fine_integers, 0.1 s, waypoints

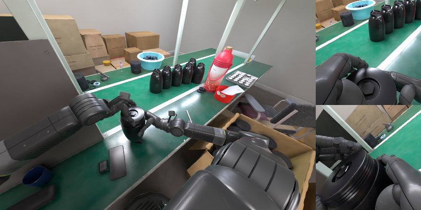R 431 -192 157, 31 94 -14, 95 -31 0, 96, tips 15 -30 112, 21 123 112, 4 124 114, -13 125 110, -29 120 89. L 433 -195 224, -18 -46 -87, -87 49 -8, 96, tips 14 13 122, 21 -103 125, 4 -107 126, -13 -105 122, -28 -101 104. Camera 110 -56 601, 54 -49 -68, -62 -78 6
43119,-19217,15685,-15550,-11293,-13502,9600,1491,-3025,11215,2092,12338,11200,413,12441,11359,-1289,12463,10991,-2916,12021,8878,43324,-19489,22371,13480,-23494,4429,9600,1422,1329,12248,2055,-10307,12495,390,-10711,12567,-1298,-10467,12186,-2840,-10084,10427

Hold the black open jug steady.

43055,-19282,15740,-15545,-11292,-13511,9600,1502,-3047,11202,2089,12356,11190,414,12453,11356,-1292,12460,10996,-2945,12098,8906,43495,-18978,21515,13017,-22737,5263,8828,1234,-519,12630,2017,-10295,12497,443,-9343,12670,-1060,-9464,12349,-2839,-10081,10430
